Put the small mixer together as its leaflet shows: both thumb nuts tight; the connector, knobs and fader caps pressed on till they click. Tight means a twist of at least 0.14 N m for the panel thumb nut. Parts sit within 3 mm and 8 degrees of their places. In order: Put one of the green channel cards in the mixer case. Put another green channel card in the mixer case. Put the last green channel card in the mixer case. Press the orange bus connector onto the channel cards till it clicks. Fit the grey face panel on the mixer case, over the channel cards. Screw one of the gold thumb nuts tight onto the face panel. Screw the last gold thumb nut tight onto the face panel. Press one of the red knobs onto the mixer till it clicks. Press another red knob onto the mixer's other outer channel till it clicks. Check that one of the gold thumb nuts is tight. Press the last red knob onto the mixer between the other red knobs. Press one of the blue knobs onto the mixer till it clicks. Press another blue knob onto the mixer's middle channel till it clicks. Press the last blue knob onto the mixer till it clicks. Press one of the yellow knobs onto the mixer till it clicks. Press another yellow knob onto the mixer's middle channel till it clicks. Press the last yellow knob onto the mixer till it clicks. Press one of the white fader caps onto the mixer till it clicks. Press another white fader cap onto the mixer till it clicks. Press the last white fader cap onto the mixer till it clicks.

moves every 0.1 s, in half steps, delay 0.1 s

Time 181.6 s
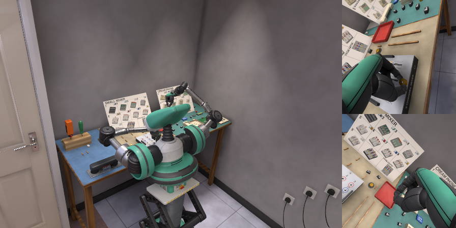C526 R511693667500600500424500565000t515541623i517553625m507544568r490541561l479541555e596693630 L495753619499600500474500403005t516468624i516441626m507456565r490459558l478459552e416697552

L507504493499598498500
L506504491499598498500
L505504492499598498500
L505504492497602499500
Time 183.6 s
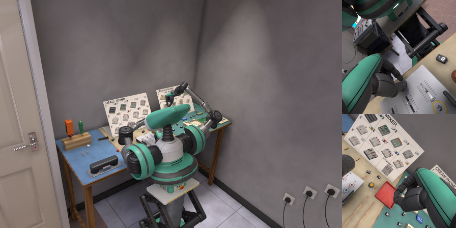C526 R511692667500600500424500565000t515542623i517553625m507544568r490541561l479541555e596693630 L496753616500600500445500584000t521460624i516442626m507456574r491460566l479461559e442705570

Lt495499499i501505498
Lt495493496i502513496m500500498r499499498l500500498
Lt496487494i503517494m500500497r500500497
L500498500500500500500t496485494i503516494m500500497r500500497l501500497
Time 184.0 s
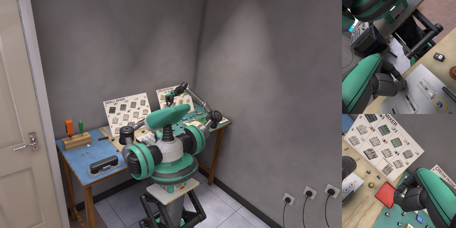C526 R511692667500600500424500565000t515542623i517553625m507544568r490541561l478541555e596693630 L496753617499600500450500586000t521458623i517448624m507456573r490460565l479461558e444705570

Lm500500497r500500497l501499497
L503498501t496487494i502513494m500500497r500500497
Lt496489495i501511495m500500497r500500497l500500498
Lt496488494i501512494m500500497r500500497l500500498
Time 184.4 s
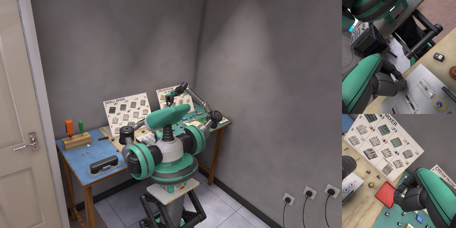C526 R511692667500600500424500565000t515542623i517553625m507544568r490541561l479541555e596693630 L496753617499600500450500586000t522457623i518448625m507456569r490460561l479460555e444705570

L502496499t495497498i500503499m500500497l500500498
L502490499t494501499i498499500m500500497r500499498l500499498
L503482501l500499499
L503476501t495505501i499497502m499501509r500500508l500501507e503482501
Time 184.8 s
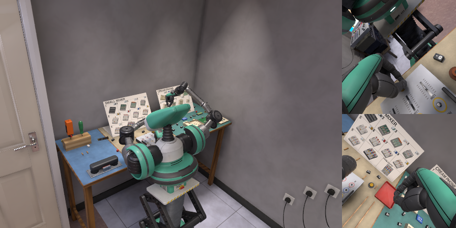C526 R511692667500600500424500565000t515542623i517553625m507544568r490541561l479541555e596693630 L496752616499600500450500586000t521459623i517447625m507456565r490459558l479460553e444705570

L503480501t495503501i500500501e503480501
Li500502500m500500507
hold
Lt499499501i500502500
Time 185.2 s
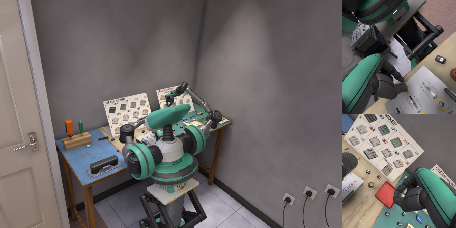C526 R511692667500600500424500565000t515542623i517553625m507544568r490541561l478541555e596693630 L496749617499600500450500586000t515462624i516447626m506457574r490460566l479461560e444702570

Lt500498501
Lt500503500i500496500
Lt500508500i498488500
Rt500502499 Lt500513500i498483500
